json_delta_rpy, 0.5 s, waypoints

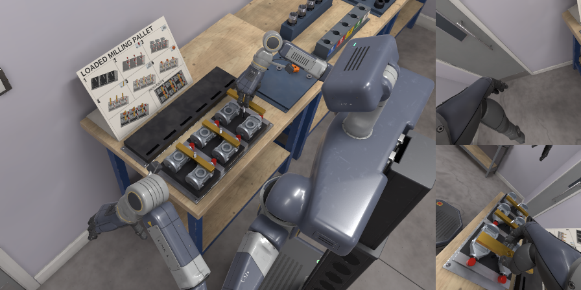R 435 -242 121, 5 -1 -100, 10 100 0, 16, tips 15 30 124, 24 60 126, 6 61 125, -10 42 56, -22 41 51. L 403 439 272, -13 7 -99, -93 -35 10, 96, tips 15 12 123, 21 -106 124, 4 -106 125, -13 -107 122, -28 -104 102. Base. Camera -4 662 1215, 31 -50 -81, -83 -56 3

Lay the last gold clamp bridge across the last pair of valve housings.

{"right": {"position": {"x": -0.1, "y": 3.2, "z": -4.9}, "rotation": {"roll": 0.2, "pitch": -0.1, "yaw": 0.0}, "grip": 0.02, "thumb": {"thumb_x": 3.5, "thumb_y": 29.6, "thumb_z": -11.8}, "index": {"index_x": -2.9, "index_y": -16.0, "index_z": -6.0}, "middle": {"middle_x": -0.8, "middle_y": -14.1, "middle_z": -6.8}, "ring": {"ring_x": 0.2, "ring_y": -0.2, "ring_z": 0.0}, "little": {"little_x": 0.5, "little_y": 0.0, "little_z": -0.1}}, "left": {"position": {"x": -0.3, "y": -0.4, "z": -0.2}}, "base": {"forward": 0.1, "left": 0.0, "turn_left": 0.0}}
